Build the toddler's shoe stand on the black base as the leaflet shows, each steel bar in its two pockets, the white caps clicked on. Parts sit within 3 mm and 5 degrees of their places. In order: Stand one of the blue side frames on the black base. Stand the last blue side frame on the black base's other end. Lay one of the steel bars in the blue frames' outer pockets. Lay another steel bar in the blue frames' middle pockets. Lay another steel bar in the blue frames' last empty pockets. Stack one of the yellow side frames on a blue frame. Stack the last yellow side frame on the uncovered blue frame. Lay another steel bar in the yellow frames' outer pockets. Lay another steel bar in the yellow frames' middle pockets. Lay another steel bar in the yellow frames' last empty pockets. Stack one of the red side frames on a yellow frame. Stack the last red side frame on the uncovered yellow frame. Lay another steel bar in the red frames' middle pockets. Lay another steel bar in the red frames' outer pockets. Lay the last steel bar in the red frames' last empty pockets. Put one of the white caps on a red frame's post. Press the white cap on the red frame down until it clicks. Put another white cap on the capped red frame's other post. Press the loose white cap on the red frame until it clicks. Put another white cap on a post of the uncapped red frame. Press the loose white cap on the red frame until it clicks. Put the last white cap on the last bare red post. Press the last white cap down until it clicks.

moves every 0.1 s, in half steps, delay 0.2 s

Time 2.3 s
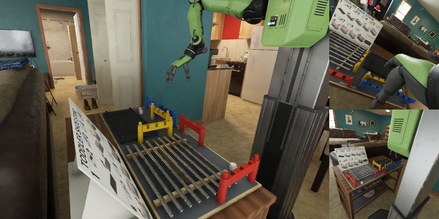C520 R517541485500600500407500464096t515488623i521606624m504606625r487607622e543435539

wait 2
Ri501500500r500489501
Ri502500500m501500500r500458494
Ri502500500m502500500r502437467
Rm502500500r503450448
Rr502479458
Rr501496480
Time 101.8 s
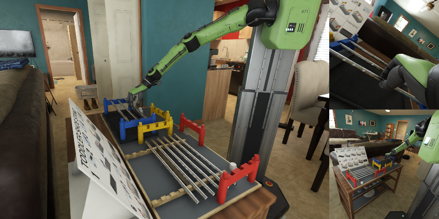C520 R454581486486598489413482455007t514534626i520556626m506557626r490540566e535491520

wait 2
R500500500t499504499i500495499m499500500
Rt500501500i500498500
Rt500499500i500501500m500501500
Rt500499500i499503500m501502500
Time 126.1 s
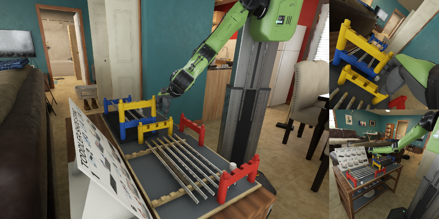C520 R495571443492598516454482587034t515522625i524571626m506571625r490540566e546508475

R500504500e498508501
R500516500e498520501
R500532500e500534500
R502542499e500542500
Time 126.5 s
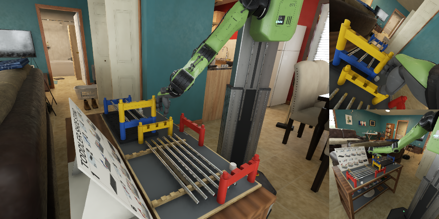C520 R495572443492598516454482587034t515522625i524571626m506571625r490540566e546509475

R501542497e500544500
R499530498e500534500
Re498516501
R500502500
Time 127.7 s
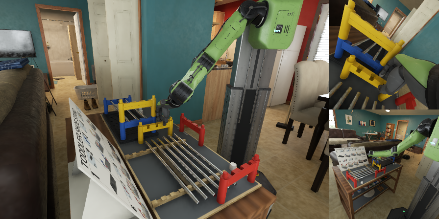C520 R495584443492599514454484587027t515526624i524569625m506569625r490540566e547518474

R500516500t500498500i500500501m501500500r500500501
R500510500i500501501m500501501r500500502
Rr500500502
R500502500500500500500
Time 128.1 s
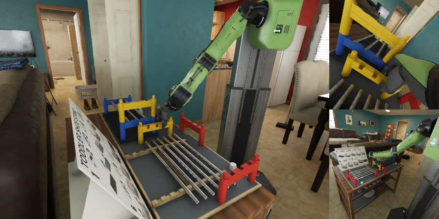C520 R495588443493599513454485588026t515527624i524568626m506569625r490540566e547518473

hold
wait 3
Rt501507501i497494500m498493500
Rt501515500i498491499m498493501
Rt502516499i499491499m498493501
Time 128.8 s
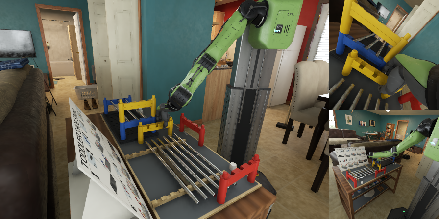C520 R495588443493599513454486588029t515525624i523568626m506569625r490540566e547518473

Rt502516497i500490497m500493500
Rt503523494i499489497m500493500
Rt503525492m500493500
Rt502526491i499489497m500491499
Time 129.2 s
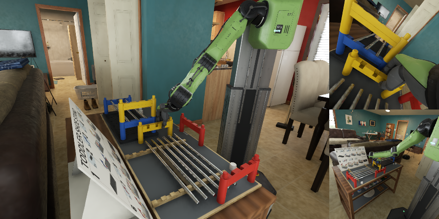C520 R495588443493599513454486588014t516534625i522563626m504563627r490540566e547518473

Rt501527490
Rt501527489i499487496m500490497
Rt500528489
hold
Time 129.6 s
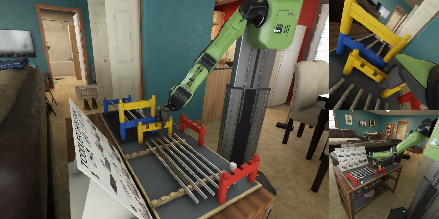C520 R495588443493599513454486588012t516537625i522564626m503564630r490540566e547518473

hold
R502496499
R502484499e500484500
R500468500e499466498
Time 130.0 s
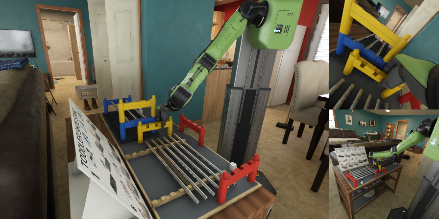C520 R495588443493599513454485588012t515537626i522565627m502564630r490540566e547518473

R500460500e499458498
R501466502e500466500
R500482500
hold
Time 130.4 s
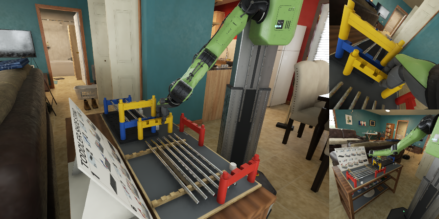C520 R495581443493599513454486588012t515537626i522565627m502564630r490540566e547512473

hold
hold
hold
hold
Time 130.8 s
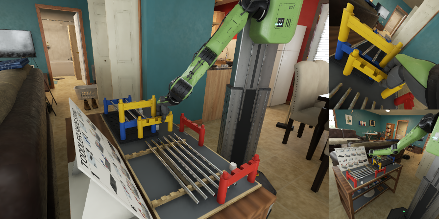C520 R495581443493599513454486588012t515537626i522565627m502564630r490540566e547511473

R502490499e500492500
R500482500e500482500
R500480500e500478500
R501488502e500488500
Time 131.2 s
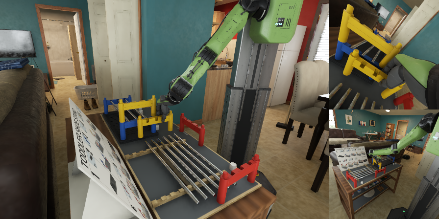C520 R495579443493599513454486588012t515537626i522565627m502564630r490540566e547511473

hold
hold
hold
R506484487
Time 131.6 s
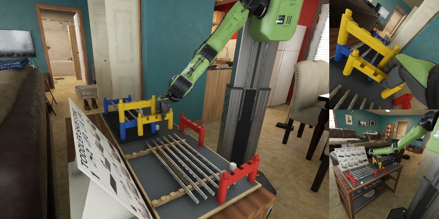C520 R495578443493599513454486588012t515537626i522565627m502564630r490540566e547508473

R509466473499498498500
R502442461499494496500
R492424456500492494500
R472412459500490494500
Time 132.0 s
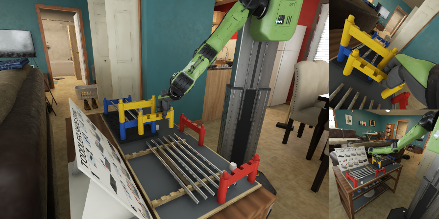C520 R496572438495599512452487587012t515537626i522565627m502564630r490540566e547507472

R456408467500486494500
R442406475499484496500
R437408481499484496500
R432410489499484496500
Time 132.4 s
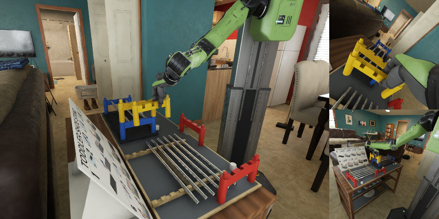C520 R489556432497599512445489583012t515537626i522565627m502565630r490540566e542501469

R427416499499484496500
R419426513502482499500
R414444528503480501500
R410476540506478504500
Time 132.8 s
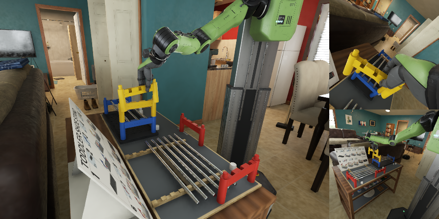C520 R475538430499599511436491576012t515537626i522565627m502565630r490540566e535491467

R411508548505476507500
R418542550503478509500
R427564546500478511500
R446578537495480510500
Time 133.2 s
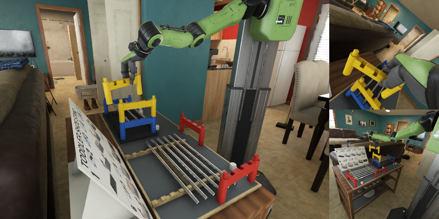C520 R455536440494599514424486564012t515538625i522565627m502565630r490540566e529485471

R464580528493482509500
R485570516494484507500
R499554509497486503500
R503530501499492503500
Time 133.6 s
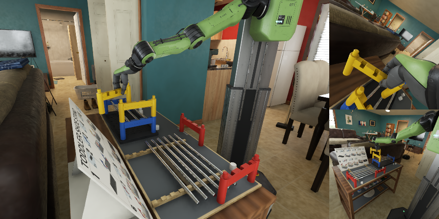C520 R446550446487599510418484555012t515538625i522565627m502565630r490540566e529486473

hold
hold
hold
hold
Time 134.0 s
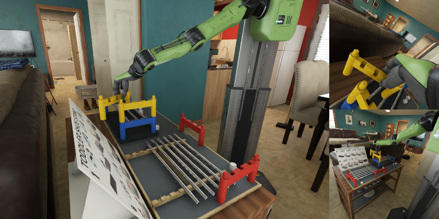C520 R446555447485599509415483551012t515538625i522565627m502565630r490540566e530489475

hold
hold
R500500500500500500500
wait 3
B501500496
B505500486
B511500471
R499500503 B518499455
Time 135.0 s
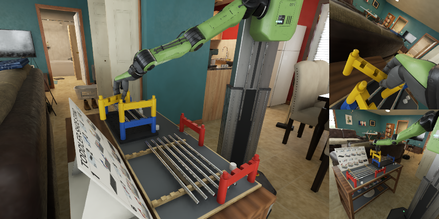C520 R446555447486599509416483551012t515538625i522565627m502565630r490540566e530489475

B523499442
B527498432
R498500501 B529498427
B530498423
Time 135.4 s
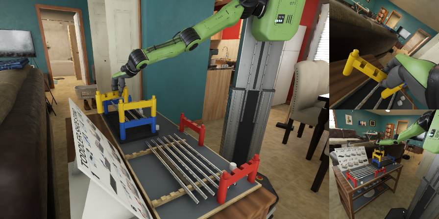C520 R437555471487599511425483564012t515538625i522565627m502565630r490540566e524489484

B530498425
B528498427
B526498435
B522499445
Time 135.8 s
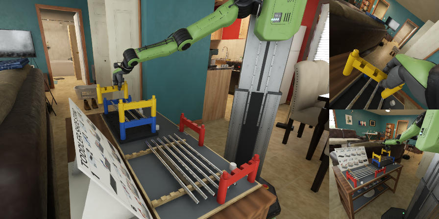C520 R430555500490599514438483577012t515538625i522565627m502565630r490540566e519489495

R502498499 B517499459
B510499473
R503496497 B504500488
R503496497
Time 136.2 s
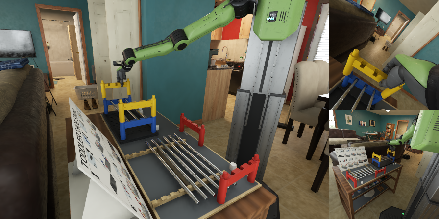C520 R429556523492599515450483585012t515538625i522565627m502565630r490540566e516489506

hold
hold
hold
hold
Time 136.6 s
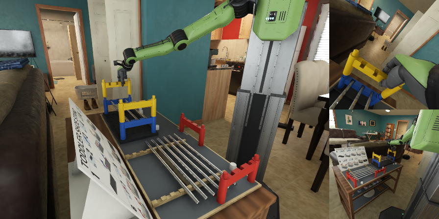C520 R429555524492599515451483586012t515538625i522565627m502565630r490540566e516489507

hold
hold
R501500502
R500502504499500503500
R499502503
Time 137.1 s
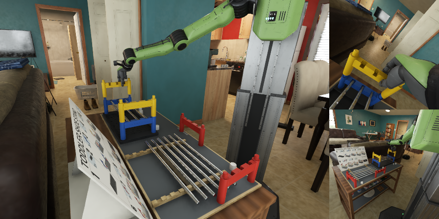C520 R429555524492599515451483586012t515538625i522565627m502565630r490540566e516489507

hold
hold
hold
hold
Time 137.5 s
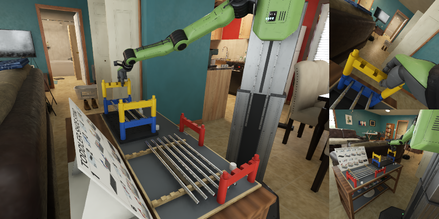C520 R429556524491598515451483586012t515538625i522565627m502565630r490540566e516489507

R502500499
hold
R502498499
hold
R502498499
R502500499500500500500
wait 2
R500502500
R500504500
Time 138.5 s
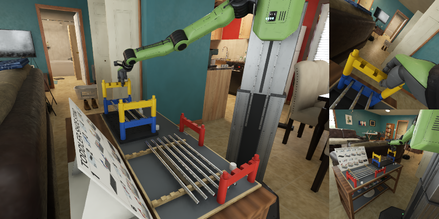C520 R429556524491598515451483586012t515538625i522565627m502565630r490540566e516490507

R500504500e500508500
R499506498e501512502
R499508498e501512502
R500508500e500508500
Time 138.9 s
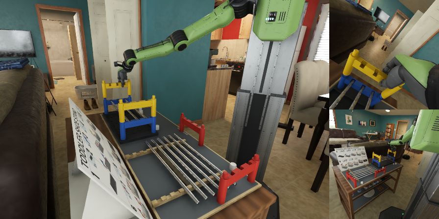C520 R429557524491598515451483586012t515538625i522565627m502565630r490540566e516491507

R500506500e500508500
R502508499e500510500
R502508499e500512500
R500510500e500510500
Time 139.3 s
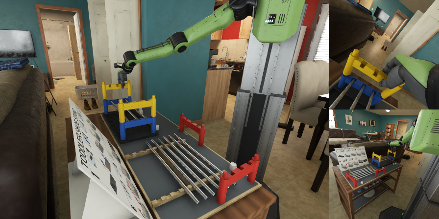C520 R429559524491598515451483586012t515538625i522565627m502565630r490540566e516492507

R500508500e500510500
R500506500e500508500
R500504500e500508500
R502506499e500508500
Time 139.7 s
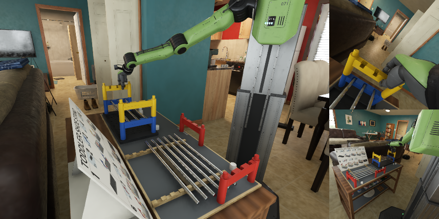C520 R429561524491598515451483586012t515538625i522565627m502565630r490540566e516494507

Re500506500
R500502500
hold
hold
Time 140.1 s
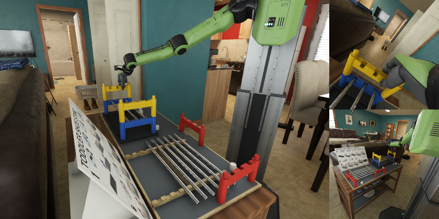C520 R429561524491598515451483586012t515538625i522565627m502565630r490540566e516495507

Rt498508496i499487496
Rt499504498i500494498m500495498
Rt500501500i500501500m500501500
Rt500501500i500504501m500504501
Rt501500500i500504500m500504500
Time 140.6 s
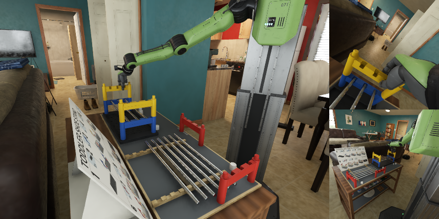C520 R429561524491598515451483586013t514534625i521563626m502563629r490540566e516495507

Rt500497500i500504500m499504500
Rt500490499i500507499m500505498
Rt500487499i501510499m502507497
Ri501505499m503504497
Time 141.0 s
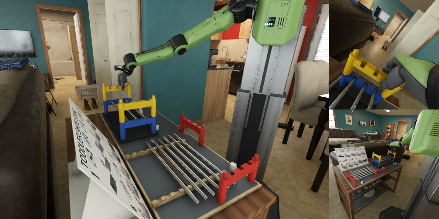C520 R429562524491599515451483586020t515533626i522569626m502569630r490540566e516495507

Rt500495500i502499500m503501498
Rt500499500i501495500m502499499
hold
hold
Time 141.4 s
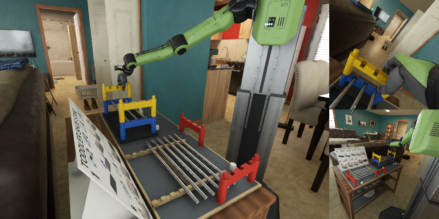C520 R429562524491599515451483586037t515522625i523574626m505573626r490540566e516495507

Rm501499500
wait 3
R500492500502500499500
R501482497504500499500
R501468497508500499500
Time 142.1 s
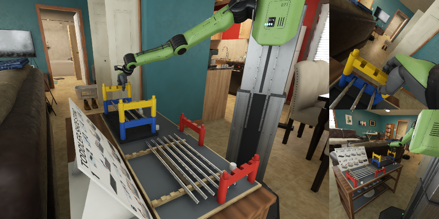C520 R429562524491599515451483586034t515522625i523571626m506572626r490540566e516495508

R501456497510500498500
R500454500509500497500
R500462500508500497500
R500476500
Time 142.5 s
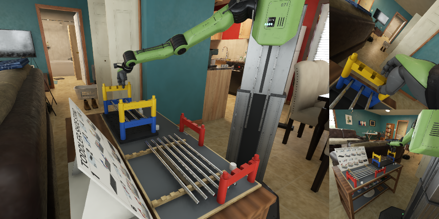C520 R429555524492598520451479585034t515522625i523571626m506572626r490540566e516494510

hold
hold
hold
hold
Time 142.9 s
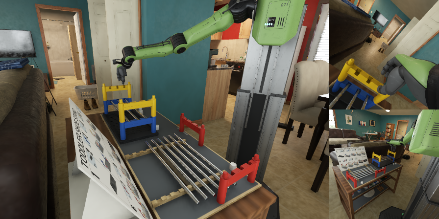C520 R429551524493597522451477584034t515522625i523571626m506572626r490540566e516494511

B500500501
B500500507
B500500519
R500500496 B500500533
B500500545
R502498495 B500500555
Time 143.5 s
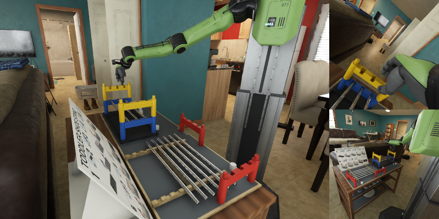C520 R428551515492597522447477582034t515522625i523571626m506572626r490540566e515494506

R503498497 B500500564
B500500572
R501498497 B500500578
B500500581
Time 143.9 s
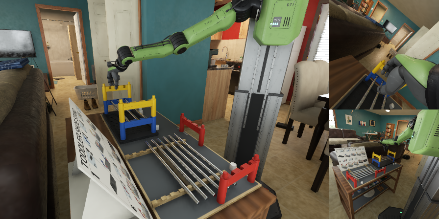C520 R426551484489597520436477573034t515522625i523571626m506572626r490540566e514494491

B500500582
B500500582
B500500579
B500500573
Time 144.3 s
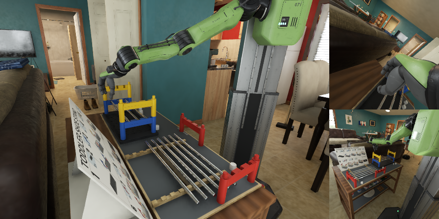C520 R433551436484597517421477556034t515522625i523571626m506572626r490540566e517494464

B500500566
B500500557
B500500547
R499500503 B500500535
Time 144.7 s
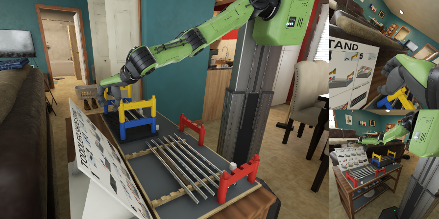C520 R448550397481597514411477539034t515522625i523571626m506572626r490540566e524494440

B500500522
R497500503 B501500510
R497500503 B508500506
R496500501500500500500 B522500511
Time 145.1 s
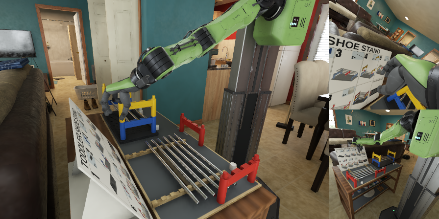C520 R457550380480597512408477531034t515522625i523571626m506572626r490540566e531494428

B538501519
R506502487 B551501526
B559502530
B561502530
